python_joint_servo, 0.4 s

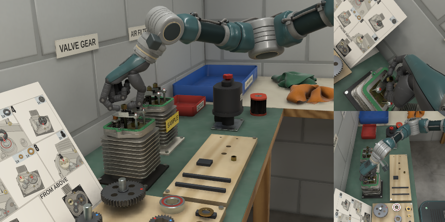R joints 64 30 -66 95 46 -72 38, 615 -13 994, 0 0 -100, 93 36 0, 6, tips 14 32 106, 23 62 107, 7 45 68, -10 41 60, -21 41 54. Torso joints 755. Base. Camera 176 746 1240, 38 -88 -28, -92 -39 -5
arm.servo_j([1.123, 0.523, -1.144, 1.656, 0.808, -1.261, 0.663])
arm.gripper.move(0.006)
arm.move_thumb(0.014, 0.032, 0.106)
arm.move_index(0.023, 0.062, 0.107)
arm.move_middle(0.007, 0.045, 0.068)
arm.move_ring(-0.010, 0.041, 0.060)
arm.move_little(-0.021, 0.041, 0.054)
torso.move(0.755)
base.move(0.000, 0.000, 0.000)

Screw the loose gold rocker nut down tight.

arm.gripper.move(0.000)
arm.move_thumb(0.011, 0.040, 0.105)
arm.move_index(0.025, 0.053, 0.106)
arm.move_middle(0.007, 0.045, 0.070)
arm.move_ring(-0.010, 0.041, 0.062)
arm.move_little(-0.021, 0.041, 0.056)
